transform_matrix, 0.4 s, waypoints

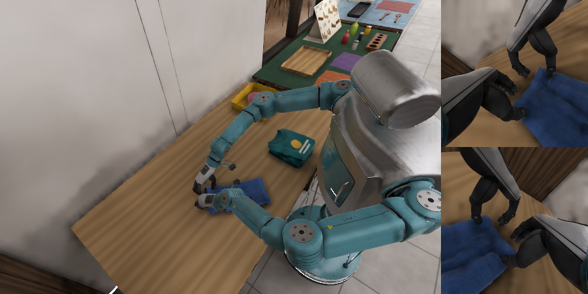R 649 -56 832, -3 14 -99, 88 48 4, 42, tips 15 18 124, 21 75 125, 4 75 125. L 637 23 831, 0 -14 -99, -96 26 -4, 41, tips 15 -19 124, 21 -75 126, 4 -76 126. Base. Camera 548 473 1719, 3 -66 -75, -100 4 -7
right matrix: -0.483 0.875 -0.032 0.649 0.864 0.482 0.142 -0.056 0.140 0.041 -0.989 0.832; gripper: 0.042; thumb: 0.015 0.018 0.124; index: 0.021 0.075 0.125; middle: 0.004 0.075 0.125
left matrix: -0.263 -0.965 0.001 0.637 -0.956 0.260 -0.139 0.023 0.134 -0.037 -0.990 0.831; gripper: 0.041; thumb: 0.015 -0.019 0.124; index: 0.021 -0.075 0.126; middle: 0.004 -0.076 0.126
base: 0.000 0.000 0.000

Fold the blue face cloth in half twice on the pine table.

right matrix: -0.481 0.876 -0.031 0.648 0.866 0.481 0.141 -0.055 0.138 0.041 -0.990 0.818; index: 0.021 0.076 0.125
left matrix: -0.262 -0.965 -0.001 0.637 -0.956 0.259 -0.138 0.022 0.134 -0.035 -0.990 0.816; gripper: 0.042; thumb: 0.015 -0.018 0.124
